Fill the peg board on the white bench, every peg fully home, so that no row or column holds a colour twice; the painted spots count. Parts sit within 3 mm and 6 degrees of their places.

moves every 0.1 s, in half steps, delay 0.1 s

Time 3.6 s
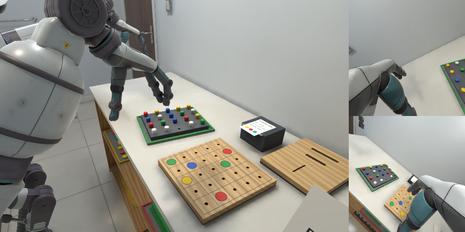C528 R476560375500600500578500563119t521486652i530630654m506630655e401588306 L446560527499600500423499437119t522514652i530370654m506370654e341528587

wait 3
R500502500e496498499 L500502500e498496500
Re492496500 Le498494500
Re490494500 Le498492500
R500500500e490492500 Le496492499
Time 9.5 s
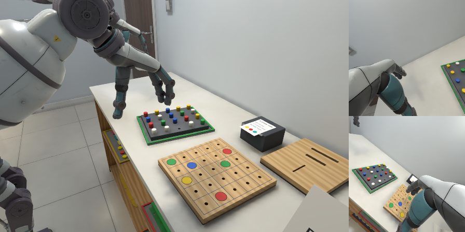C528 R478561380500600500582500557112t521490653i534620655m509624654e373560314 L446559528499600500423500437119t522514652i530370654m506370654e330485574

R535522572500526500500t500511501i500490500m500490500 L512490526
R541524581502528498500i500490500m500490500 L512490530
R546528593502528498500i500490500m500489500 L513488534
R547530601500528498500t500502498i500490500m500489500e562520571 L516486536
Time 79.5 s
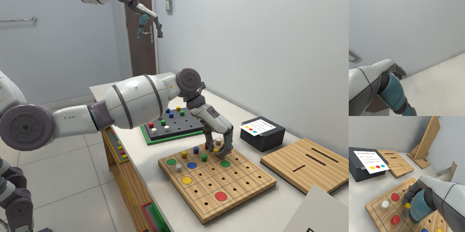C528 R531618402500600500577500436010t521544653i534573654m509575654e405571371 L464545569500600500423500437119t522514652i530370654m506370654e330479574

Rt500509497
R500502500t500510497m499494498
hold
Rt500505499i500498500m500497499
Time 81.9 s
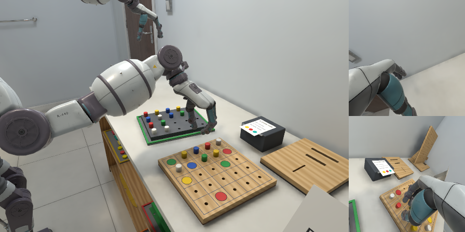C528 R515600419501600500581500442022t521537653i533579654m509579654e400575370 L464545569499600500423500437119t522514652i530370654m506370654e330479574

R424502577500488502500e472522512
R424504575500490502500e472522514
R424504575500490502500e473520518
R427510572500490502500
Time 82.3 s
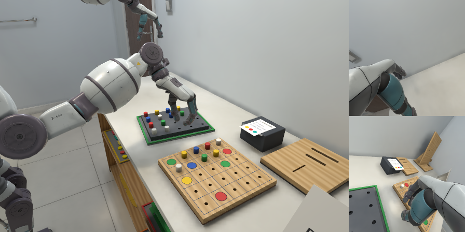C528 R499601434501600500586500448022t521537653i533579654m509579654e394580373 L464545568499600500423500437119t522514652i530370654m506370654e330479574

R434516567500488502500
R448528554500490502500
R463536538500492502500
R478538523
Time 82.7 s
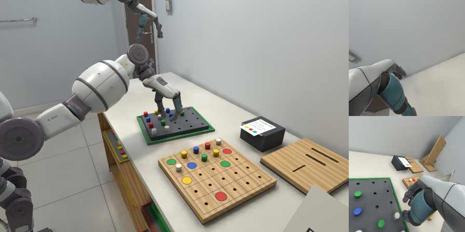C528 R488605445500600500589500454022t521537653i533579654m509579654e388583376 L464545569500600500423500437119t522514652i530370654m506370654e330479574

R490534510500498500500
R497524505
R498516500
R500508500
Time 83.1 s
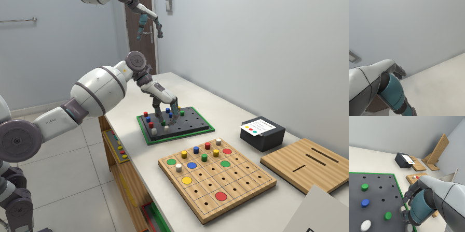C528 R487611446500600500589500455022t521537653i533579654m509579654e386585377 L464545569500600500423500437119t522514652i530370654m506370654e330479574

hold
hold
hold
R500518500
R500534500e494502493
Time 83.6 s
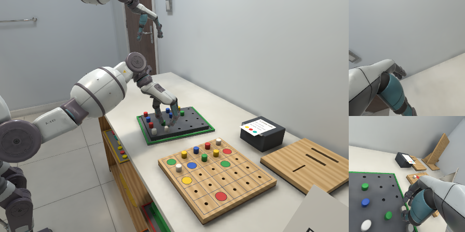C528 R487612446500600500589500455022t521537653i533579654m509579654e386585377 L464545569500600500423500437119t522514652i530370654m506370654e330479574

R500538500
R502526500
R502516500
R500510498
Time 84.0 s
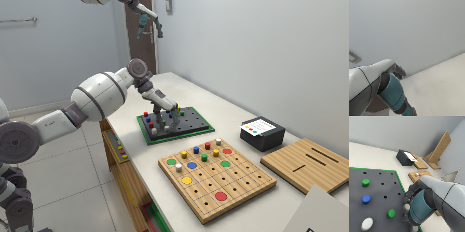C528 R487618446500600500589500455022t521537653i533579654m509579654e385585376 L464545569500600500423500437119t522514652i530370654m506370654e330479574

hold
hold
R500500500
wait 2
Rt500502500i500498500m500497500
Rt500504500i500496500m500495500
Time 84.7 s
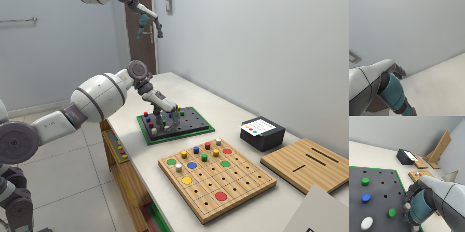C528 R487618446500600500589500455021t521537653i533579654m509578654e384585376 L464545569500600500423500437119t522514652i530370654m506370654e330479574

Rm500495500
Rt500504500i500496500m500496500
Rt500503500i500496500m500499500
Rt501507498i500497499m500496498
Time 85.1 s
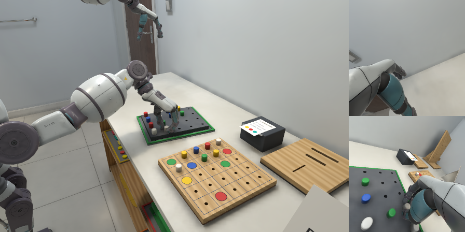C528 R487618446500600500589500455013t521541653i533574655m509574655e384585376 L464545569500600500423500437119t522514652i530370654m506370654e330479574

Rt502513496i499495498m499493497
Rt502516494i499495497m499492496
R500494500t501514496i499494498m499491497
R500484500
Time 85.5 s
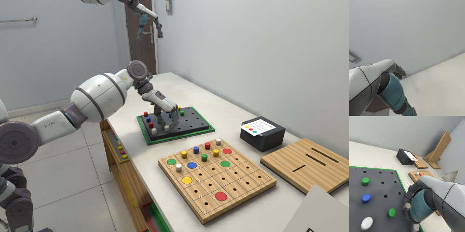C528 R487618446500600500589500455009t522544652i533573654m509574654e384585376 L464545569500600500423500437119t522514652i530370654m506370654e330479574

R500470500t501513496i499493498m500491496
R500458500
R503448493t500512496i499495498m500492496
R509438482500502500500t500511497i499495499m500493497
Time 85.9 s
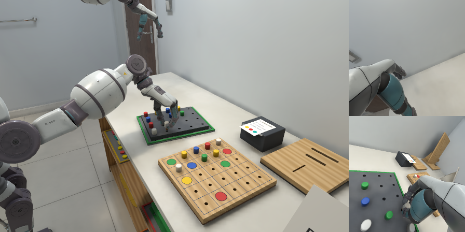C528 R487610446500600501589500455009t522543652i534573654m509573654e386584376 L464545569500600500423500437119t522514652i530370654m506370654e330479574

R518444458500506500500i499496499
R529456431500508502500e521482465
R538474408498508502500m499493497
R543486399500510500500t499510497i499497499m499494498
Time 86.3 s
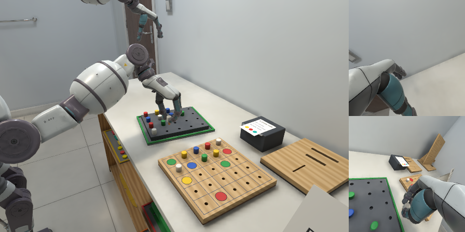C528 R492601434500600500587500451010t522543653i534573654m509573654e390581370 L464545569500600500423500437119t522514652i530370654m506370654e330479574

R542498399500510500500t499509497
R541500400500510500500
R543498401500508500500t500508497e506482450
R541500400498510500500t500508498e506480450
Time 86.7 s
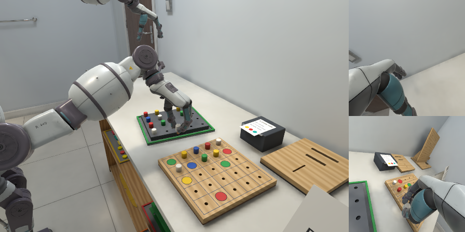C528 R501601413500600501584501445010t521543652i533573654m509573655e390579360 L464545569500600500423500437119t522514652i530370654m506370654e330479574

R543500399498510498500e507480454
R543500401500510498500t500509497m500494497e504482460
R539504404500508500500e503484465
R539504410500510500500t499509497e506484468
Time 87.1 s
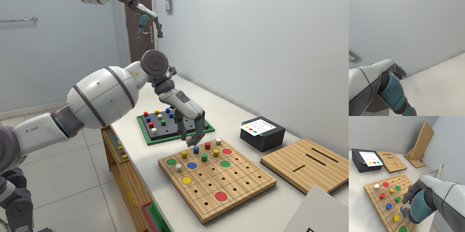C528 R509601393499600501580501440010t522543652i533573654m509573654e392575352 L464545568500600500423500437119t522514652i530370654m506370654e330479574

R531510424500508498500t500511497i499496499m500493497
R526516439500506498500t500512497
R518522458t500514496i499495498m500492496
R510522478t499510497i500496499m500493497
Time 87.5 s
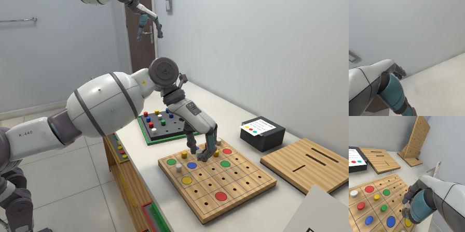C528 R515604380500600501577501437010t521543653i533573654m509573654e392573348 L464545568500600500423500437119t522514652i530370654m506370654e330479574

R502522491498502500500
R502514498t499509497i499497499m499494497
R502508500
R500504500500500498500t499508498
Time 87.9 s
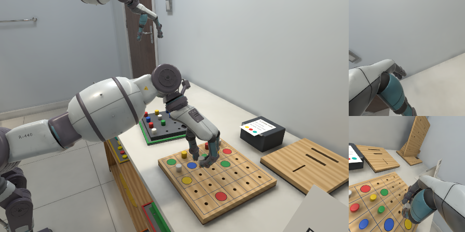C528 R516607379499600500577500436010t521543652i533573654m509573654e392573348 L464545569500600500423500437119t522514652i530370654m506370654e330479574

R498502500t500509498m500494498
hold
R500500500t500510497
R500502500
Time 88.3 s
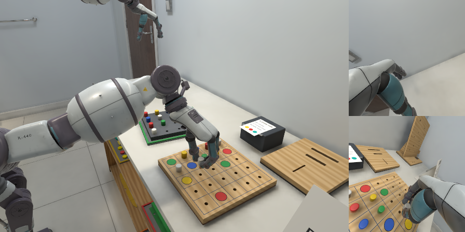C528 R515607379500600500577500436010t521543653i533573654m509573655e391573348 L464545568500600500423500437119t522514652i530370654m506370654e330479574

R500518502t499508497
R500532502i500497499
R500536502
R500526500
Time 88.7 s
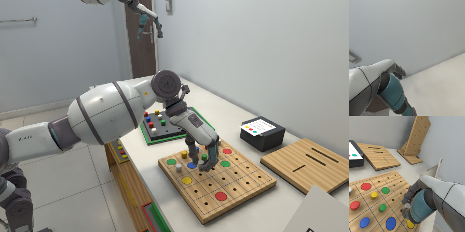C528 R515612379500600500577500436010t521543652i534573654m509573655e390574349 L464545569500600500423500437119t522514652i530370654m506370654e330479574

R500520500t500510497m500493497
R500514500i499497499
hold
hold
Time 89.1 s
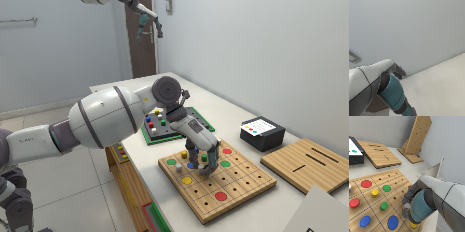C528 R516615379500600500577500436010t521543652i533573654m509573654e390575350 L464545569500600500423500437119t522514652i530370654m506370654e330479574

hold
R500514500
R500526500
R498524500
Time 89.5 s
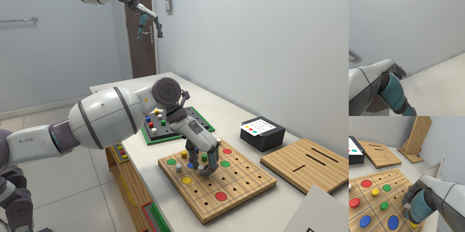C528 R515618379500600500577500436010t521543652i533573654m509573654e389575350 L464545569500600500423500437119t522514652i530370654m506370654e330479574

hold
Rt500512497i499496499m499493497
Rt500514496i499495499m499491497
Rt501516495i499494498m499491496
Rt500508498i500497499m500495498
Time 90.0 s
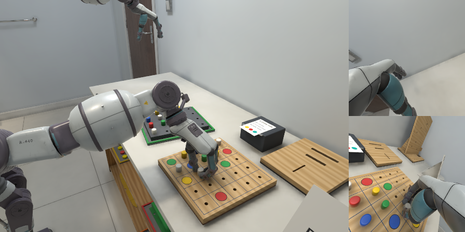C528 R515618379500600500577500436009t521543653i533572654m508573654e389576350 L464545569500600500423500437119t522514652i530370654m506370654e330479574

Rt500499500i500501500m501500500
Rm500501500
Rt500499500i500501500m500501500
Rt500499500i500501500m500501500
Rt500498500i500501500m500501500
Rt500496500i500503500m500503500
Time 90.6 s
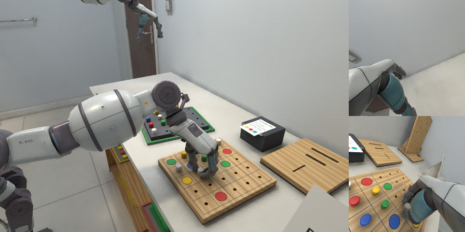C528 R515618379500600500577500436013t521541652i534575654m509575654e389576350 L464545569500600500423500437119t522514652i530370654m506370654e330479574

Ri500503500m500503500
Rt500496500i500503500m500503500
Rt500496500
R500496500i499502500m500502500
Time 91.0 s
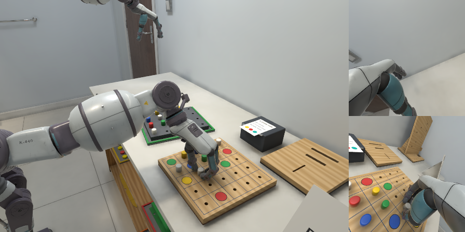C528 R515618379500600500577500436018t521539652i533577654m509578654e389576350 L464545569500600500423500437119t522514652i530370654m506370654e330479574

R500482500t500497501
R500462502t500497501i500503500m500502500e508490490
R497444507t501500500i501501500m500499500e512486489
R488436519t501506499i500498500m500497499
